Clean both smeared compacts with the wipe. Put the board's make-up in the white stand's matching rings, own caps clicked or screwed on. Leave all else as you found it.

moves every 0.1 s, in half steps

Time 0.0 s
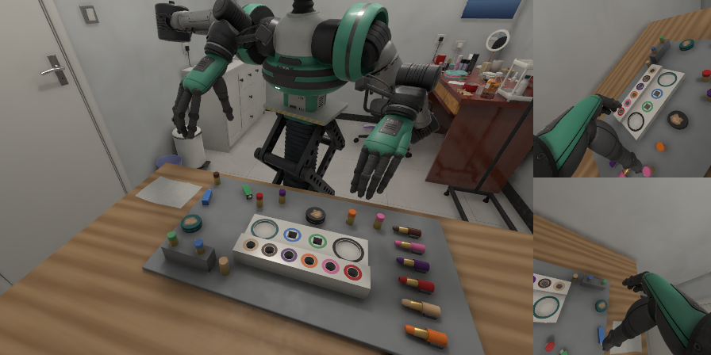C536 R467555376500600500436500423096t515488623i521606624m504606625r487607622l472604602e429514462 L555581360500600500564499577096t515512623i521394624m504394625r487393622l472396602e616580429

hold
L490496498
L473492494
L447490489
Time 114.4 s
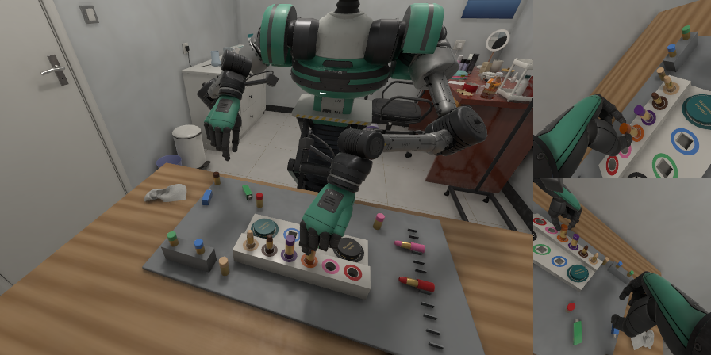C536 R474581389500600500469500405018t515524624i515570625m506543575r490540566l479539559e448572481 L521602331500600501563499578010t515471624i516436626m506455563r490458556l478459551e613566386

Lt500503500
Li499497500m500501505r500502503l501502502
L500488500i499499500m500501506r500502506l501502505
L500480500t500496500i500504500m500501511r500502510l501502508
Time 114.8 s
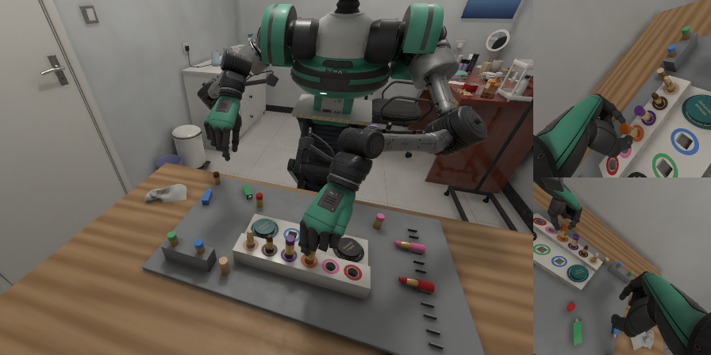C536 R474581389500600500469500405018t515524624i515570625m506543575r490540566l479539559e448572481 L521601331500600501563499578014t515473624i515433626m506456567r490460560l479461554e613566386

L500474500t499495500i500507499
L501478501t500495500i501507499r500500504l500500504
L501484501t500496500i501506500
Lt500496500i500504500
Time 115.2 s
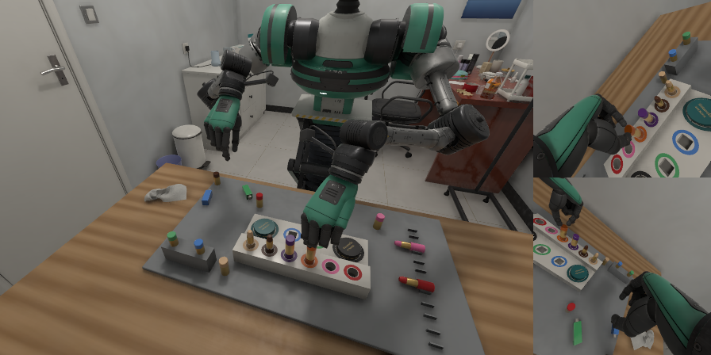C536 R474581389500600500469500405018t515524624i515570625m506543575r490540566l479539559e448572481 L521597332500600501563499578004t515467624i516441626m506456574r490460566l479461560e613564386

Lt500496500
L500502500t500499500
L500508500t500494498i501508498m500500499r500500499l500500499
L500516500t500498500i500501500m499500500r500499500l501500500
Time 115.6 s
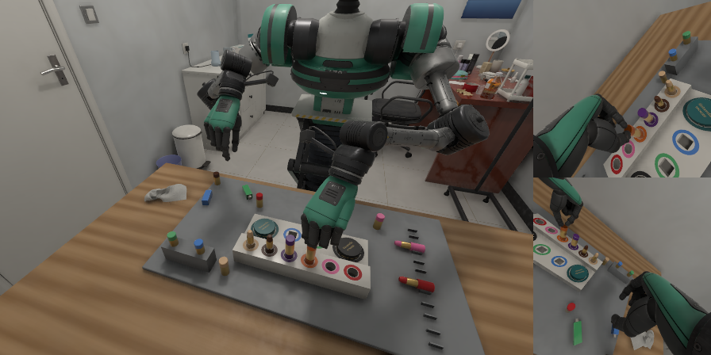C536 R474581389500600500469500405018t515524624i515570625m506543575r490540566l479539559e448572481 L521598331500600501563500578000t515463624i516446625m506456574r490460566l479461559e613565386

L500520500t500495499i500504499m500500499l500500499
L501526501t501495499i501504499m500500498r500500498l500500498
L501532501t501494498i501505498m500500497r500500497
L501536501t501492497i501506497m500500497l501500497
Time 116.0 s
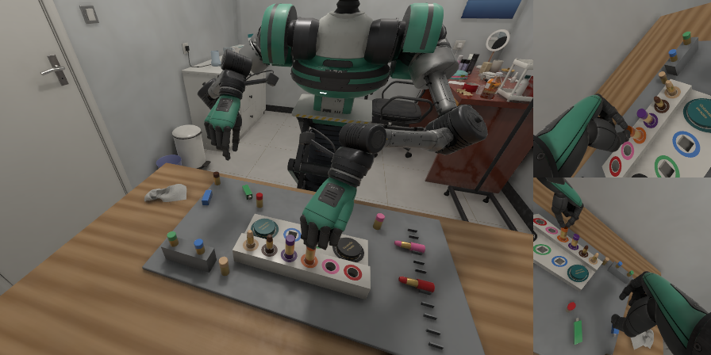C536 R475581390500600499469499405018t515524624i515570625m506543575r490540566l479539559e448572481 L521599331499600499563501578000t515463624i516446625m506456572r490460564l478461557e613565386

L504538502t501491497i501507497m500500497r500500497
Lm500500497r500500497l501499498
Lt502489497i502510497m500500497l500499498
Lt502488496i502511496m500500497r500500497l500500498
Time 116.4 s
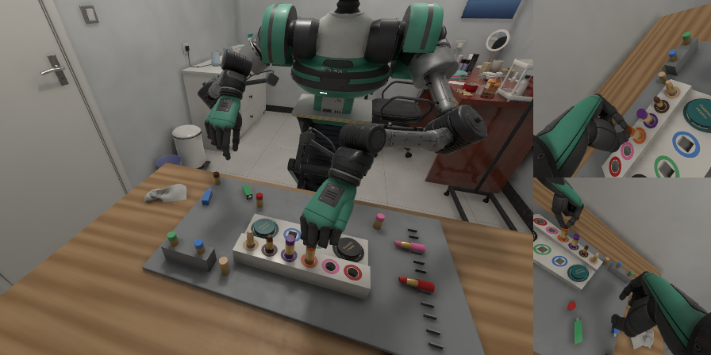C536 R475581390500600499469499405018t515524624i515570625m506543575r490540566l479539559e448572481 L521599331499600499563502578000t515462624i517446624m506456568r490460561l479460555e613565386

Lt502487495i502512495m500500497l500500498
Lt502486495i502513495m500500497r500499497l500499498
hold
L504528502t502489496i502510496r500500499l500500499
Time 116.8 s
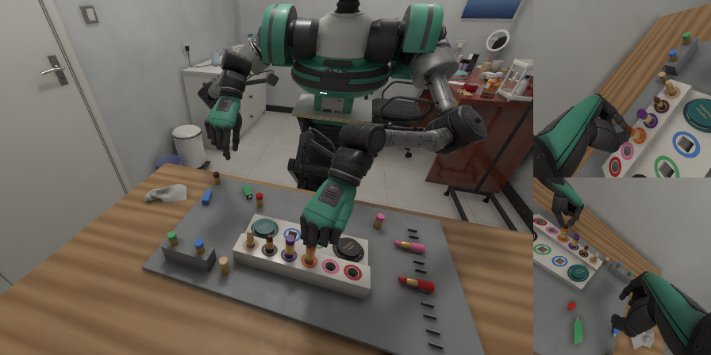C536 R475581390500600499469499405018t515524624i515570625m506543575r490540566l479539559e448572481 L521599331499600499563502578000t515463624i516446624m506456565r490459558l479459552e613565386

L504510502t501498499i500500499m500500502r500500502l501501502
L506490500t501508501i499490501m500501507r500501506l501501506
L507466502499496493500t500512501i498487501m500500505l500501506
L519450507494492487500t500512501i499487501m500500503
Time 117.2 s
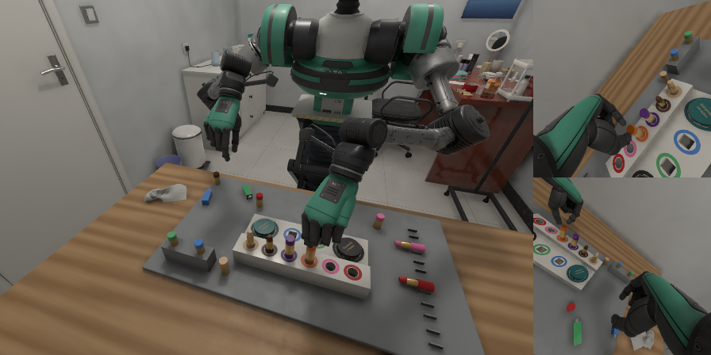C536 R474581389500600500469500405018t515524624i515570625m506543575r490540566l479539559e448572481 L522595331502600499561499579009t515471624i515436625m506456571r491460563l479461558e613564385

L543452518488488478500m500500502r500500502
L569476524487484474500t500502500i500498500m500500502r500500502l500500501e539484495
L588508529487484474500m500500502
L599532530489484475500m500500502
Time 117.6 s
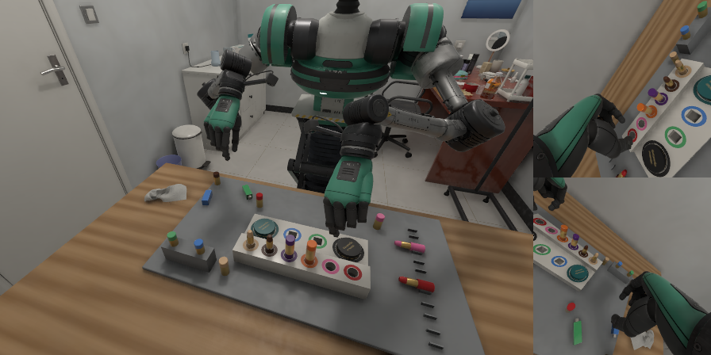C536 R474581389500600500469500405018t515524624i515570625m506543575r490540566l479539559e448572481 L537592336519598491553497585015t515475624i515432625m506456573r491460565l478461559e619562385

L603544531489486475500
L602544530489486475500
L600546531489486475500
L600546531489486475500
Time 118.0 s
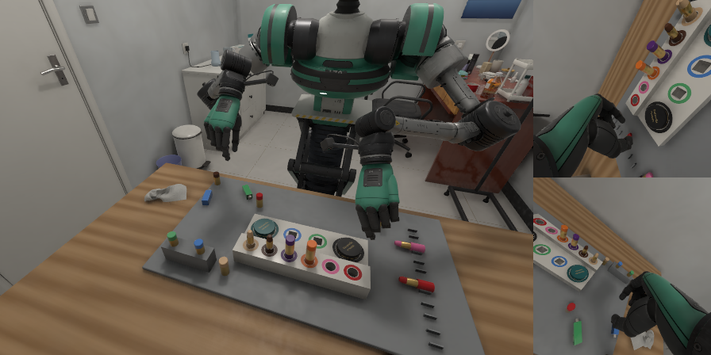C536 R474581389500600500469500405018t515524624i515570625m506543575r490540566l479539559e448572481 L557601341535593486544497590015t515474624i515432625m506456574r491460565l478461559e633564389

L600546531489486475500e562496528
L596542529490486477500
L592540528491486478500
L577534523492490483500
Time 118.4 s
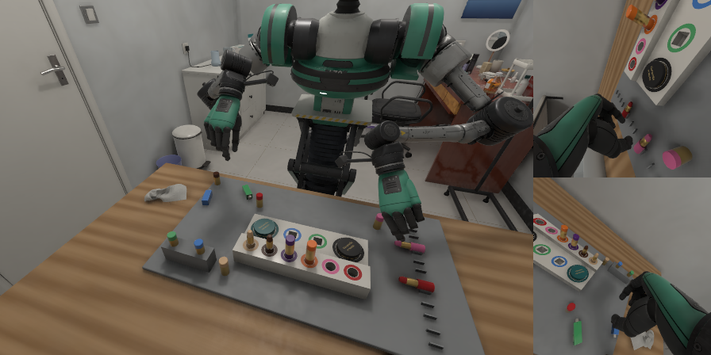C536 R474581389500600500469500405018t515524624i515570625m506543575r490540566l479539559e448572481 L577609347550585483535498594015t515474624i515432625m506456574r491460565l478461559e645563395

L556526517494492487500
L533514510495496491500
L515506505499498496500
hold
